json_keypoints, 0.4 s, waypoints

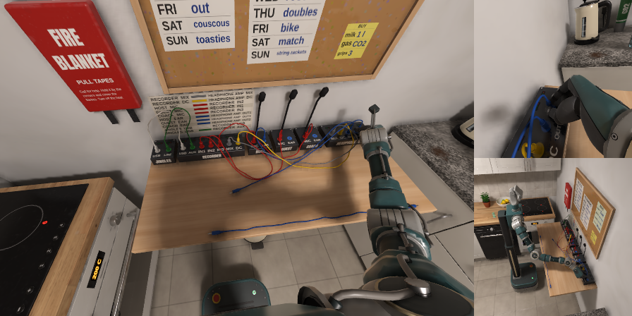R 649 -639 987, 77 -1 -64, 0 -100 2, 0, tips 17 36 124, 16 56 125, 7 45 63, -10 41 57, -22 41 51. Base. Head -7 52. Camera 125 -12 1527, 62 -7 -78, -12 -99 0
{"arm": {"points": [556.5, -637.7, 1063.5, 648.7, -629.2, 986.5, 648.7, -649.2, 987.0], "thumb": [16.8, 35.6, 123.6], "index": [16.2, 55.6, 125.0], "middle": [6.6, 45.0, 63.1], "ring": [-9.6, 41.4, 57.0], "little": [-21.7, 41.4, 51.4]}, "base": [0.0, 0.0, 0.000], "head": [-0.121, 0.900]}

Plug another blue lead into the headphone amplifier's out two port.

{"arm": {"points": [557.6, -638.5, 1062.1, 648.6, -629.5, 983.8, 648.6, -649.5, 984.1], "thumb": [19.1, 63.4, 110.9], "index": [22.1, 27.5, 110.0], "middle": [6.5, 45.1, 62.7], "ring": [-10.7, 42.3, 56.1], "little": [-21.4, 41.4, 51.2]}, "base": [0.2, 0.0, 0.001]}
